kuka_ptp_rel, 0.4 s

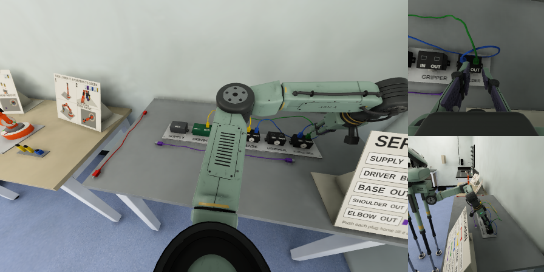R joints -1 107 85 91 -78 -92 -93, 709 -402 119, 48 -5 -88, 3 -100 8, 26. Torso joints 619. Base. Camera 236 10 503, 71 9 -70, 12 -99 0

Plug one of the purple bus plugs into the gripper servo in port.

PTP_REL {A1 -2.58, A2 -0.12, A3 -3.58, A4 0.51, A5 -0.03, A6 0.13, A7 -5.81}
GRIP(30.0)
